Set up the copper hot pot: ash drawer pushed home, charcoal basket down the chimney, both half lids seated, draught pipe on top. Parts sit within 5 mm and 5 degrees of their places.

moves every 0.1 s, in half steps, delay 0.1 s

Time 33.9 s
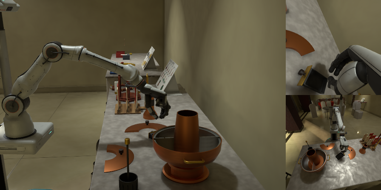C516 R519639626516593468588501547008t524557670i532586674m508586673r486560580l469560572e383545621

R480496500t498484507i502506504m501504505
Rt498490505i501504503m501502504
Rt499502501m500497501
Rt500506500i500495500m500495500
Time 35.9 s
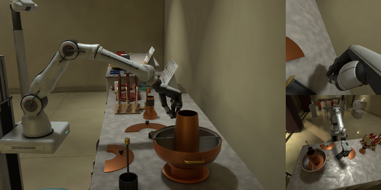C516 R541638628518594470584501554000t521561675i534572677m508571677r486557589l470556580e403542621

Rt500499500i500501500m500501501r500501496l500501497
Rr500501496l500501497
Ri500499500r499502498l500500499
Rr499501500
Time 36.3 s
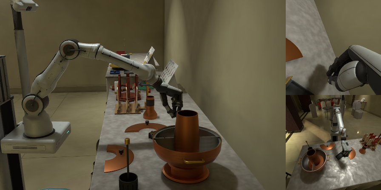C516 R541637628519594470584500554000t521559676i534573678m508573678r486558584l470558576e405542621

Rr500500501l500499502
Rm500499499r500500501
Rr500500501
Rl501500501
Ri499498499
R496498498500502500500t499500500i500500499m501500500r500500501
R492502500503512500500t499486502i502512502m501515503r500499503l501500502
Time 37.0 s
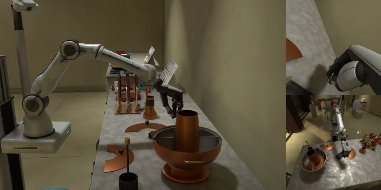C516 R541638628519594470584500554000t521558676i533572678m508572677r486559586l470557578e406542621

R484504501506522503500t500470503i503537504m501537504l500499502
R482506501507528504500t500453501i501543502m500548501r500500503l500499502
R482504498508532503500t501461499i500537498m499535498r500500503l500500502
R483504497510534504500i497520497m499520497r500500503l501500502
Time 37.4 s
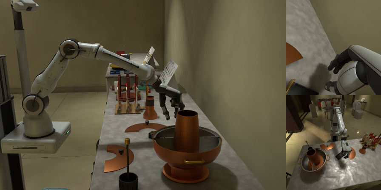C516 R538639629511595472593500538072t521520679i536612681m509615680r486558589l469556580e404541623

R484502498510536504500i498510498r500500503l501500502
R486502500508536503500r500500503l500500503
R486502500510534502500r500499502
R487502498510534502500l500499502
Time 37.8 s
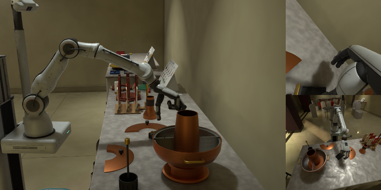C516 R535641629502598479599500511100t522505677i534626678m509627678r486558593l469556583e403541624

R486502497508536500500
R484502498510536499500
R486502500510534499500l501500500
R486504497510534499500
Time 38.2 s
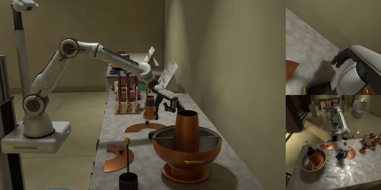C516 R532641629498599486599500487100t522505677i534627678m509627678r486557594l469555585e403540625

R486504497511534497500
R487502498511534497500
R487502498510534496500
R487504498510534496500
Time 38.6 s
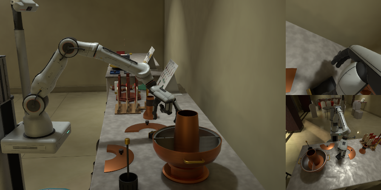C516 R529642629498600497591501458100t522505677i534627678m509627678r486557594l470555585e402540626

R484504498509534495500
R486502497509534495500
R487502498510534493500
R487504498509534492500
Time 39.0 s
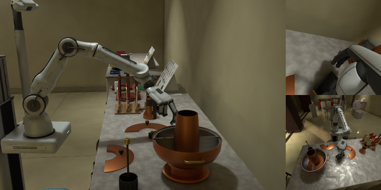C516 R527643629502600504579501438100t522505677i534627678m509627678r486557594l470555585e401539627

R486504500507536493500
R486502500506536492500
R487502498507534490500
R486504500507532490500
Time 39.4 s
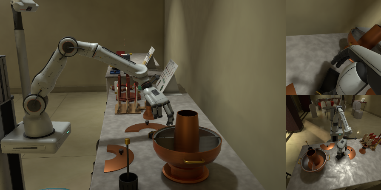C516 R525644629511599509559501419100t522505677i534627678m509627678r486557594l470555585e401539629

R487504501504534490500
R487504501503536489500
R489504500503534489500
R487506501503534492500
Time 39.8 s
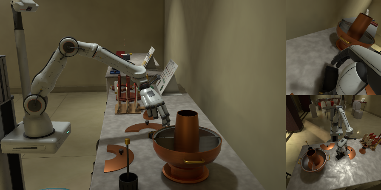C516 R523645629522597509535501407100t522505677i534627678m509627678r486557594l470555585e401539631

R489506503502534490500
R489506503500534489500
R489506503500534489500
R490506501500534489500
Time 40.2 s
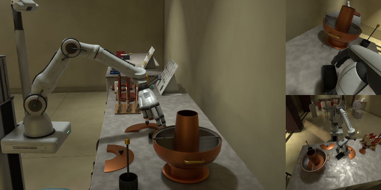C516 R521647629534594502506500400100t522505677i534627678m509627678r486557594l470555585e403542635

R491506503500534489500
R491506503499536490500
R491506503496536490500
R491508505496534490500
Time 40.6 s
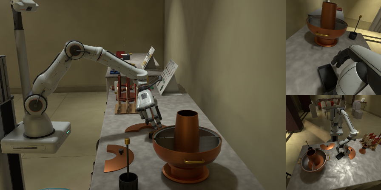C516 R520648630542591491479500402100t522505677i534627678m509627678r486557594l470555585e408547639

R493508504496534490500
R493508504496534490500
R493508504495534491500
R494508503495536491500
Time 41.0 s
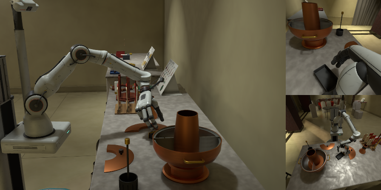C516 R519649630545587479457500410100t522505677i534627678m509627678r486557594l470555585e412552642

R496508504495536491500
R497510503493534493500
R497510503493534493500
R499512501492534494500
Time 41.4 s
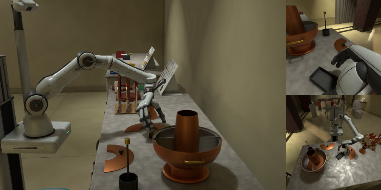C516 R517651630542583463434500425100t522505677i534627678m509627678r486557594l470555585e420562646

R499514501492530494500
R499524501494520497500
R499526499497510497500
R499516499
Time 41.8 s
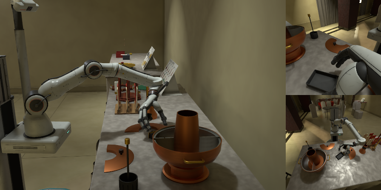C516 R517655631535579449418499442100t522505677i534627678m509627678r486557594l470555585e428577649

hold
R499496499
hold
R499502499t500502500i500497500m500497500
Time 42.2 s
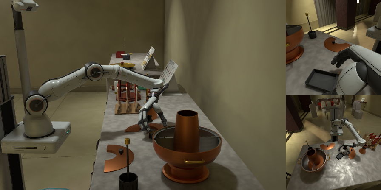C516 R517657630535578449418499443100t522505677i534627678m509627678r486557594l470555585e428577649

R497510497t500504500i500496500m500495500
R497522494499502501500i500496500
R497532494t500504500i500496500m500495500
R497538497t500504500i500496500m500495500
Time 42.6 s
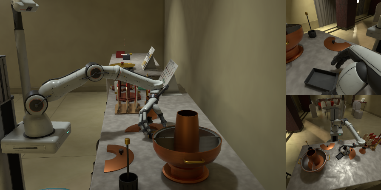C516 R517659630535578448418499443093t522508677i534623678m508623678r486557594l470555585e429578649

R497528497i500496500m500495500
R499518499t500504500i500495500m501495500
R499506499t500504500i500495500m501495500
R499500499i500495500m500495500
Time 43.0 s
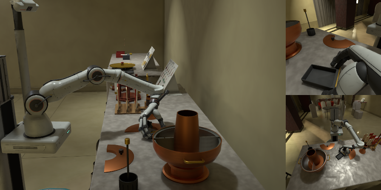C516 R517666630534578447417498444082t522513677i534617678m509616678r486557594l470555585e430582650

Rt500504500i500495500m500495500
Rt500504500i500495500m500495500
Rt500504500i500495500m500495500
Rt499504500i500495500m500495500
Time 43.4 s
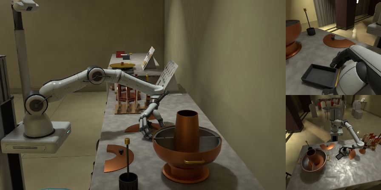C516 R517666630534578448417498444071t522518677i534611678m509611678r486557594l470555585e430582650

Rt499504500i500500499m499500500
Rt500501500i500499500m500499500
Rt501512498i500493499m500494498r500501498l500500498
Rt502524496i499487498m500487496r500500496l501500496
Rt502532494i498484497m499484495r500500496
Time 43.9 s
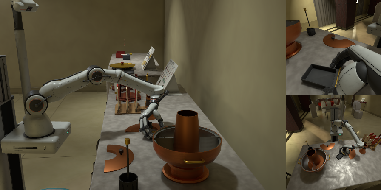C516 R517667630534578448417498444066t522521677i534608678m509608678r486557592l470555584e430582650

Rm499485496r500500496l501501496
Rt502532494i499483497m499484496r500500496l501501496
Rr500500496
R497492500r500501496l500501497
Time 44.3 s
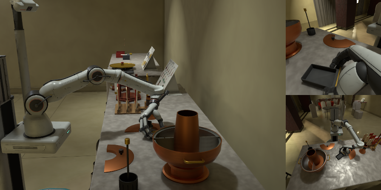C516 R517667630534578448417498444064t521522676i534607678m509607677r486557587l471556578e430582650

R496472498500498500500r499501496l500501497
R492450494500494500500
R482438487500484500500r499501497l500501497
R471432481500478500500
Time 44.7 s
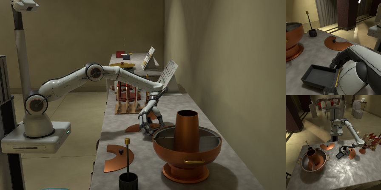C516 R516660629536578449420498440064t521522676i534607678m509607677r486558583l470557575e428577649

R464430477500474500500
R464434474500476500500t503532494r500502498l500501499
R468446478500482500500
R476460484499488501500
